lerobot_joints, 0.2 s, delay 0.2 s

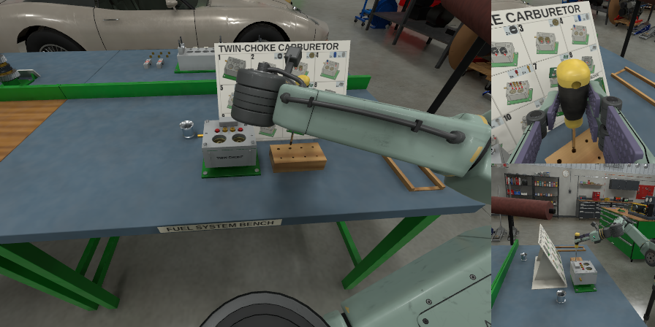R joints 63 111 -65 135 56 -94 -89, 728 -2 1071, 88 -26 -40, -29 -96 -1, 32. Torso joints 584. Base. Head 13 45. Camera 236 18 1317, 69 15 -70, 22 -98 0
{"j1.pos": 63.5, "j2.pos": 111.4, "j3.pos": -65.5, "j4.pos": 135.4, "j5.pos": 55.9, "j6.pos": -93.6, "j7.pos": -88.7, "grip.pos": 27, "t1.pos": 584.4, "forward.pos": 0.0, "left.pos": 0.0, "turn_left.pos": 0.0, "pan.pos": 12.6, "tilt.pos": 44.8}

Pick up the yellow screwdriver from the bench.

{"j1.pos": 63.6, "j2.pos": 110.6, "j3.pos": -67.4, "j4.pos": 136.8, "j5.pos": 54.0, "j6.pos": -93.5, "j7.pos": -87.5, "grip.pos": 18, "t1.pos": 584.5, "forward.pos": 0.0, "left.pos": 0.0, "turn_left.pos": 0.0, "pan.pos": 12.6, "tilt.pos": 44.8}
